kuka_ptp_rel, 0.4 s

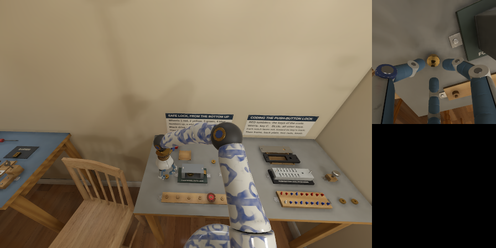R joints -2 61 48 89 -53 54 -149, 497 283 49, 0 0 -100, -80 -61 0, 32, tips 0 -25 146, 21 12 146, -20 12 146. Torso joints 571. Base. Camera 25 154 806, 77 3 -64, 4 -100 0

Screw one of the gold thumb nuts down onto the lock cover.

PTP_REL {A1 -0.36, A2 0.42, A3 -0.36, A4 -0.21, A5 -0.34, A6 -0.19, A7 0.09}
GRIP(35.4)
